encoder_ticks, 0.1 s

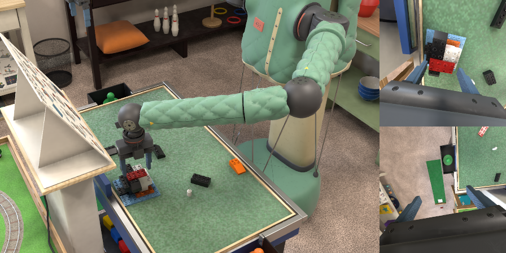R joints 104 59 -86 98 -81 105 -140, 775 -411 370, 0 0 -100, 0 100 0, 110. L joints 97 36 -106 81 97 -79 121, 922 214 116, 0 0 -100, -98 22 0, 73. Torso joints 564. Base. Camera 1488 1254 1198, -48 -63 -61, -80 60 1
3231,2722,1072,3158,1128,3240,452,110,3153,2452,843,2965,3153,1151,3425,73,564,0,0,2048

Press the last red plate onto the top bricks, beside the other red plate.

3233,2722,1073,3157,1129,3242,452,110,3168,2451,839,2990,3160,1147,3426,73,562,0,0,2048
